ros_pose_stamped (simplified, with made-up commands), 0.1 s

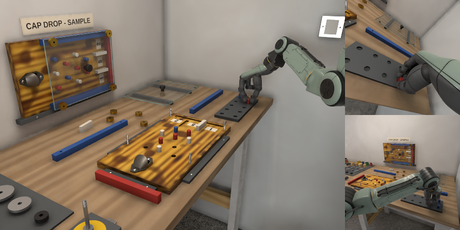R 640 -14 36, 0 0 -100, 88 48 0, 8, tips 19 40 148, 31 67 150, 8 68 150, -14 48 79. Base. Camera -375 684 455, 87 -30 -39, -32 -95 0
pose: {position: {x: 0.6397, y: -0.0141, z: 0.0360}, orientation: {x: 0.511, y: 0.860, z: 0.000, w: 0.001}}
gripper: {position: 0.0083}
thumb: {thumb_x: 0.0195, thumb_y: 0.0404, thumb_z: 0.1482}
index: {index_x: 0.0307, index_y: 0.0674, index_z: 0.1500}
middle: {middle_x: 0.0083, middle_y: 0.0681, middle_z: 0.1497}
ring: {ring_x: -0.0136, ring_y: 0.0482, ring_z: 0.0794}
base: {forward: 0.0000, left: 0.0000, turn_left: 0.000}

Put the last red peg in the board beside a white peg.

pose: {position: {x: 0.6397, y: -0.0141, z: 0.0379}, orientation: {x: 0.511, y: 0.860, z: 0.000, w: 0.001}}
gripper: {position: 0.0012}
thumb: {thumb_x: 0.0195, thumb_y: 0.0434, thumb_z: 0.1482}
index: {index_x: 0.0306, index_y: 0.0624, index_z: 0.1500}
middle: {middle_x: 0.0083, middle_y: 0.0631, middle_z: 0.1497}
ring: {ring_x: -0.0136, ring_y: 0.0482, ring_z: 0.0795}
base: {forward: 0.0001, left: 0.0000, turn_left: 0.000}
